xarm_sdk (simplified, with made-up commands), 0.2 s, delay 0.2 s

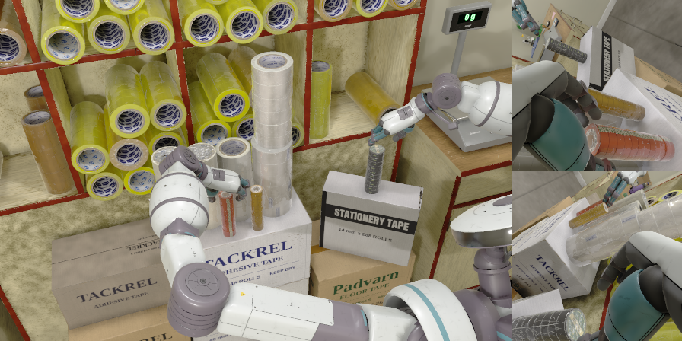R 764 -57 1112, 46 7 -88, -3 100 6, 45, tips 21 13 153, 22 102 154, 8 54 93. L 748 479 1040, 44 -7 -90, 13 99 -2, 60, tips 21 -18 154, 30 -98 155, 5 -98 155. Camera -419 690 2122, 74 -20 -64, -29 -96 -4
right.set_servo_cartesian([764.4, -56.7, 1112.2, 176.1, 27.5, 179.9])
right.set_gripper_position(321)
right.move_thumb(21.4, 13.2, 153.1)
right.move_index(21.7, 102.5, 154.4)
right.move_middle(8.4, 54.4, 92.8)
left.set_servo_cartesian([747.5, 478.6, 1040.0, -179.0, 26.2, 172.8])
left.set_gripper_position(428)
left.move_thumb(21.5, -17.9, 153.8)
left.move_index(30.0, -97.9, 154.6)
left.move_middle(5.4, -98.4, 154.8)

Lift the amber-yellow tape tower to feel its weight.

right.set_servo_cartesian([764.3, -57.0, 1112.3, 176.1, 27.5, 179.9])
right.move_thumb(21.4, 13.3, 153.1)
right.move_middle(8.5, 54.4, 92.3)
left.set_servo_cartesian([735.9, 441.2, 1084.0, -179.4, 24.2, 167.0])
left.set_gripper_position(396)
left.move_thumb(21.5, -19.9, 153.8)
left.move_index(30.0, -95.9, 154.6)
left.move_middle(5.4, -95.9, 154.8)
